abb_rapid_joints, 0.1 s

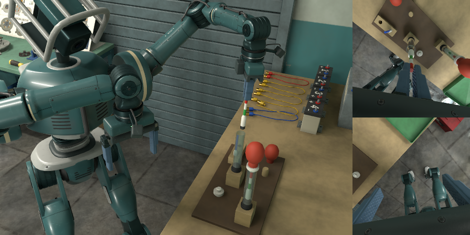R joints 118 8 -90 81 -63 98 -104, 415 32 340, 0 0 -100, 0 -100 0, 110. L joints -2 126 10 93 127 -95 69, 370 447 370, -1 0 -100, 87 -50 -1, 7. Torso joints 380. Base. Camera 1049 -241 900, -71 45 -55, 53 85 0
T_ROB_R: MoveAbsJ [117.7,7.7,-89.8,81.4,-63.3,97.7,-104.4], vmax, fine, tool0;
T_ROB_R: g_MoveTo 110.0;
T_ROB_L: MoveAbsJ [-1.7,126.4,10.3,93.1,127.1,-95.2,68.7], vmax, fine, tool0;
T_ROB_L: g_MoveTo 7.1;
Set_torso [379.6];
Set_base [0.0,0.0,0.0];

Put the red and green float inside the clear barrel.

T_ROB_L: MoveAbsJ [-0.9,125.2,9.5,94.7,126.3,-94.0,69.4], vmax, fine, tool0;
T_ROB_L: g_MoveTo 4.4;
Set_base [-0.2,0.1,0.0];
